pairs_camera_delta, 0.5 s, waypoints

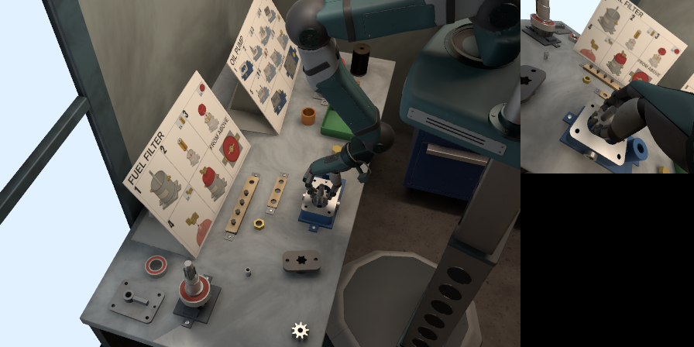R 163 53 1406, -3 76 65, -94 -24 23, 27, tips 15 25 124, 23 67 125, 6 68 125. Camera 1207, -2 -64 -77

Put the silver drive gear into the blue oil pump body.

position x=+0 y=+2 z=+3 rotation rx=-0.1 ry=+0.0 rz=-0.1 grip=-15 thumb thumb_x=+1 thumb_y=+16 thumb_z=-4 index index_x=-1 index_y=-8 index_z=-3 middle middle_x=+0 middle_y=-7 middle_z=-2
